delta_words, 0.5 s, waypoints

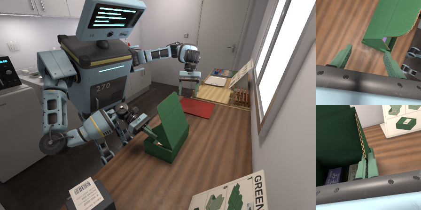R -9 454 510, 81 35 -48, -51 0 -86, 2. L 167 331 717, -10 88 -47, -95 6 31, 75. Base. Camera 586, 0 49 87, 100 0 0

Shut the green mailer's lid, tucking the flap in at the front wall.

R up 1 tipaway 0 close 2 L left 34 up 18 near 102 tipaway 5 cw 10 tipleft 1 close 5 B500500500
